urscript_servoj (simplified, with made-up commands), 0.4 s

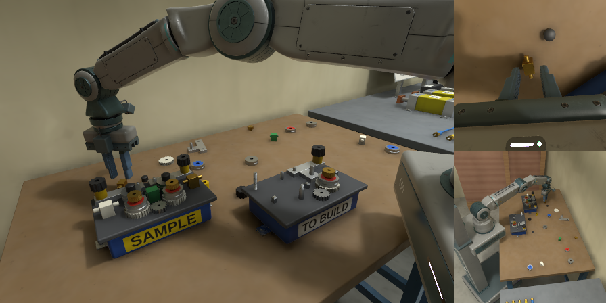R joints 5 76 11 36 -11 69 -101, 777 -18 49, 0 0 -100, -97 -23 0, 31. Torso joints 556. Base. Camera 299 397 359, 36 -83 -42, -92 -38 -5
servoj([0.0800, 1.3218, 0.1881, 0.6283, -0.1982, 1.2044, -1.7662])
rq_move(184)
set_torso([0.556])
set_base([0.000, 0.000, 0.0000])

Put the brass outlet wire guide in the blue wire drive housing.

servoj([0.0812, 1.3307, 0.1895, 0.6236, -0.1977, 1.1986, -1.7734])
set_base([0.000, 0.000, -0.0004])
